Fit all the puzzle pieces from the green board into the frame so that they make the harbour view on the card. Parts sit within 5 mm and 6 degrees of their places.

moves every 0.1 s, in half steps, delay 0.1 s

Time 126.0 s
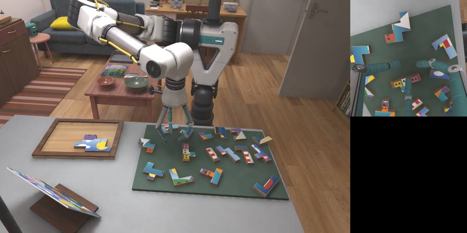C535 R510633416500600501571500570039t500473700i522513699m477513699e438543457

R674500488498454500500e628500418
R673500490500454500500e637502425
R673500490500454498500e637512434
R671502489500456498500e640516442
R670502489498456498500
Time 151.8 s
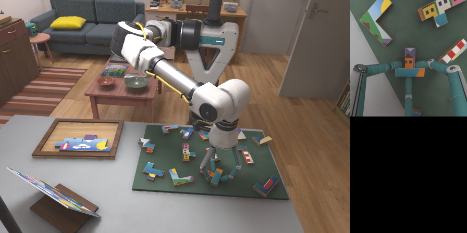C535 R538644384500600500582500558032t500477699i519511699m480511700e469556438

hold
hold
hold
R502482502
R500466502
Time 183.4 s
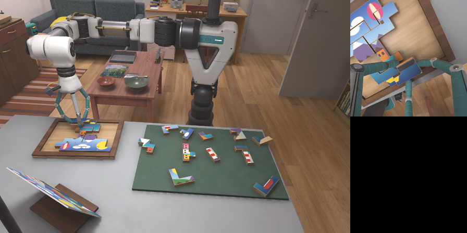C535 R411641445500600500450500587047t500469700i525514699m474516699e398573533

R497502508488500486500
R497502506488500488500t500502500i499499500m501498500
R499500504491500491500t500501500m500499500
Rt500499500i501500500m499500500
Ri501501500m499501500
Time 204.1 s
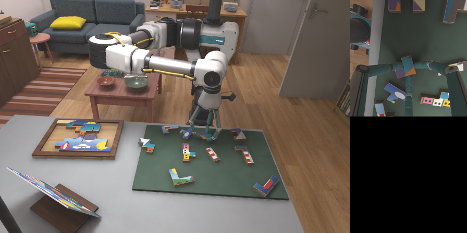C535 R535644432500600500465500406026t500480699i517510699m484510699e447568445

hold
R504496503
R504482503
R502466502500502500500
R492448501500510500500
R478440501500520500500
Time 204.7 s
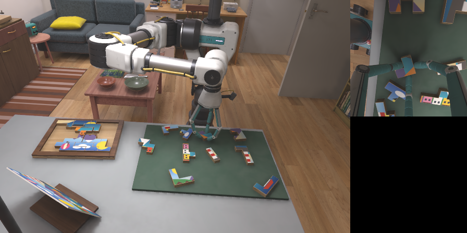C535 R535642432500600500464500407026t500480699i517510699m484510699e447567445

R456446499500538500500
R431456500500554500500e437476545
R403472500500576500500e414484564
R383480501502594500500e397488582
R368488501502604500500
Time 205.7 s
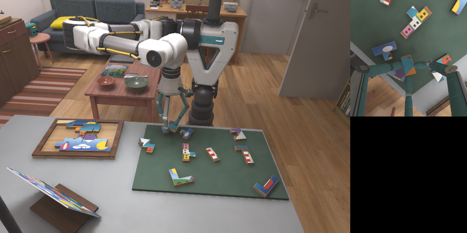C535 R498631432501600500402500481026t500480699i517510699m484510699e418562471

R362498504500612502500
R364498506500612502500
R364498506500612502500
R364498506500612500500
R363498508500612500500
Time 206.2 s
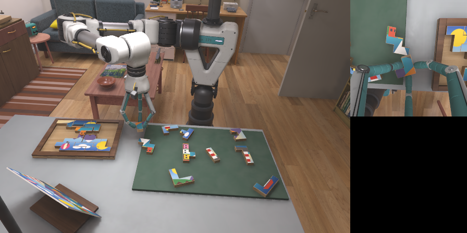C535 R467631432500600500421500561026t500480699i517510699m484510699e404565497

R363498510502610500500i500499500e472510595
R363498510502610502500
R363500510500612502500t500503499i498499499m502498499
R363502510500612502500
R363502510500612502500i498499500
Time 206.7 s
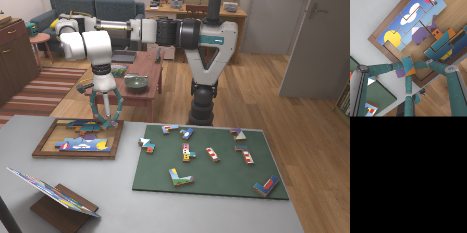C535 R439632434501600500486500599026t500481699i517510699m484509699e399568514

R369504511500608502500t500502500
R375506512500602502500
R391512510500588502500
R412516509500574502500
R436524507500554502500
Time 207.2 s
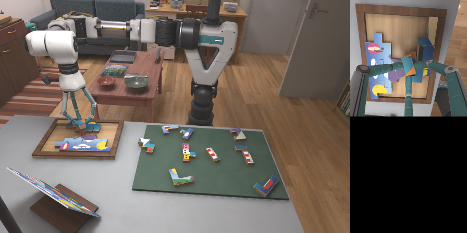C535 R414634435501600500553500585025t500481699i517510699m484509699e398570523

R459530506500536502500
R477524505
R491514503
hold
hold
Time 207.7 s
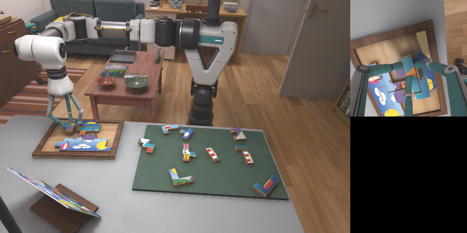C535 R407638436500600500569500572025t500481699i517510699m484509699e398571525

hold
R504502501500504500500
R502506500500506500500
R502510500500506500500
R504510501
R507506505
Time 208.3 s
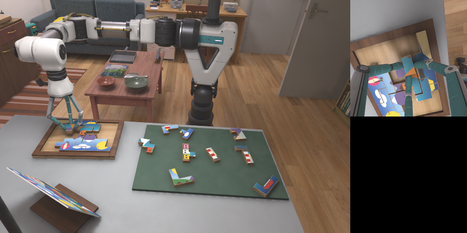C535 R407640436500600500571500570025t500481699i517510699m484509699e398572525

R509502505502502498500
R504500503512502490500
R499502496521500479500
R493502491526500474500e506492434
R493502491524500475500m501499500
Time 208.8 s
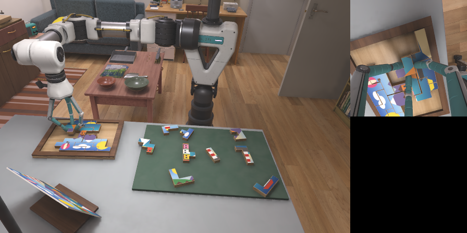C535 R407641436507600507572490569025t500481699i517510699m484509699e398571519

R497500495517500484500t500501500i499499500
Rt500499500i501500500m499500500
Rt500498500i501501500m499501500
Rt500498500i502501500m498501500
Ri502501500
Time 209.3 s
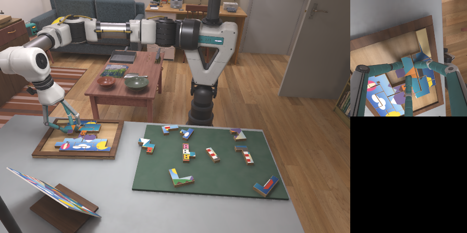C535 R407641436516597516570477568027t500479700i518510699m483510699e399571514

Rt500499500m498501500
R503498505
R505498507
hold
hold
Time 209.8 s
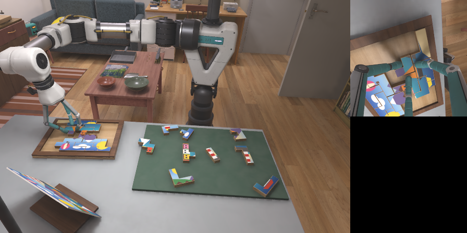C535 R407641436516597516570478568031t500478700i519511699m481511699e399571514

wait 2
R504484503t500497500i504502500m497502500
R506470503i504503501m496503501
R518460501495500505500i503502500
R535458497491498509500t500499500i500501500m499501500
R566466494488496512500i499500500
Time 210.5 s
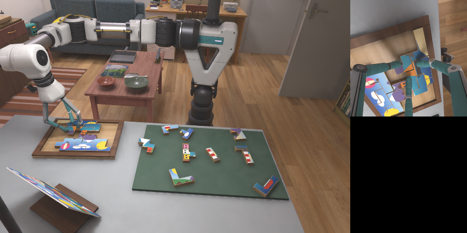C535 R408638436515598516570478568039t500475700i523513700m478513700e399570515

R595472488486494512500
R628482483484492514500
R655486477484492514500
R674492476484490514500e510486449
R682494475486490512500e517482426
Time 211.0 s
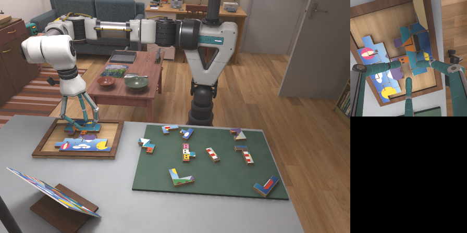C535 R429634432504600506568493573039t500474700i522513700m478513699e399568511

R682496473489490506500e526478407
R680496472493490503500e534478394
R680498472498490500500e546478380
R678498472500490498500e555482375
R680498472500488498500e566482372
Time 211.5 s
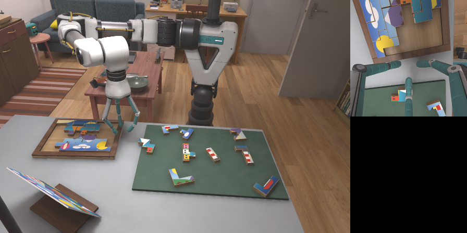C535 R464633426499600500563500577039t500474700i522513700m478513699e407563489

R678498472500488498500e578482372
R680498472500490498500
R680498472500490500500
R680498470498490500500
R680498470498490500500
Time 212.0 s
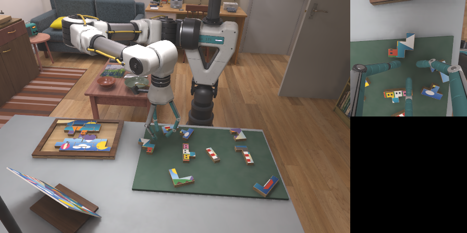C535 R496633420500600501558500581039t500474700i522513700m478513699e422560467

R680500472498488498500e631492396
R680500472500488498500
R678500472500488498500
R678502472498490498500
R672504473498490500500
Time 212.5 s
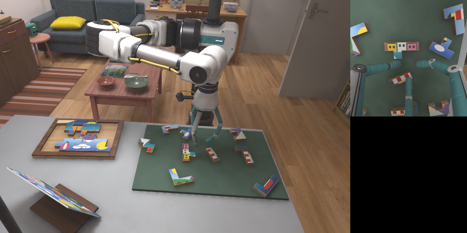C535 R531634414499600501552500586039t500474700i522513700m478513699e449558445

R664506474498490500500
R643508477498492500500
R618512481498494498500
R585520488498496498500
R558524492
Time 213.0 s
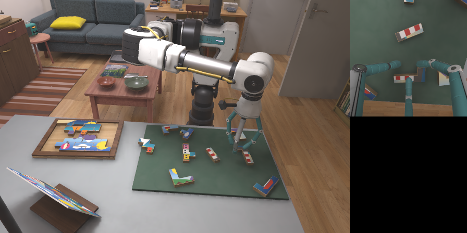C535 R562635409499600501546500589039t500474700i522513700m478513699e478559435

R533522497
hold
hold
hold
R502498502
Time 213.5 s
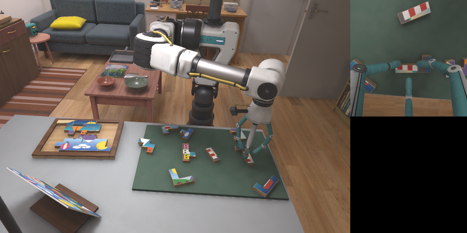C535 R569639407500600500545500589039t500474700i522513700m478513699e484562434

hold
R502500502500498500500
R502510502
R502522502
R502528502
R502526502
hold
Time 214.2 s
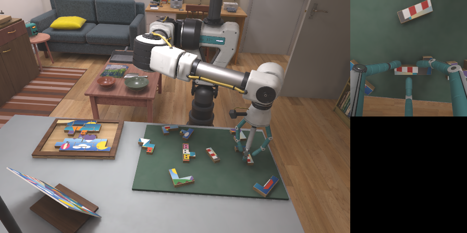C535 R569643407500600500545500589039t500474700i522513700m478513699e484564434

hold
hold
Rt500503500i498498500m502498500
Rt500505500i496497500m504497500
Rt500505500i496497500
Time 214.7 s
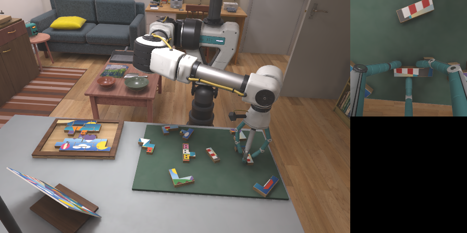C535 R569644407500600500545500590035t500476700i521512700m479512699e484564434

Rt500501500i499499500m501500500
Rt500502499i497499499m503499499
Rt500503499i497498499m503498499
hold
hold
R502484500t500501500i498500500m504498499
